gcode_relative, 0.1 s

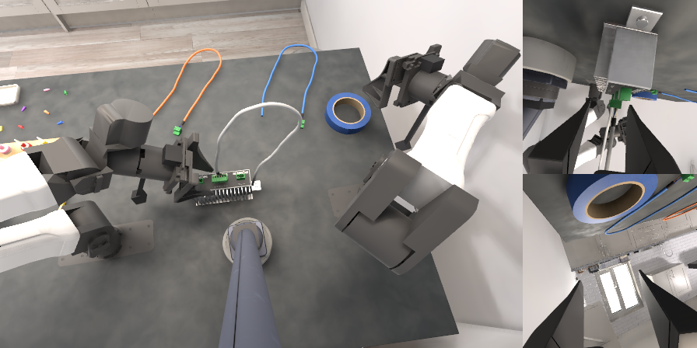R 273 -346 122, 88 29 -38, -26 96 12, 75. L 128 60 82, -8 -84 -54, 100 -9 0, 50. Camera -102 -10 621, 39 -7 -92, -17 -98 0

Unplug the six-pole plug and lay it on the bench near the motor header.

T2 G91 G1 X1.9 Y-1.7 Z1.1 A-0.5 B-0.2 C0.7 S50.6
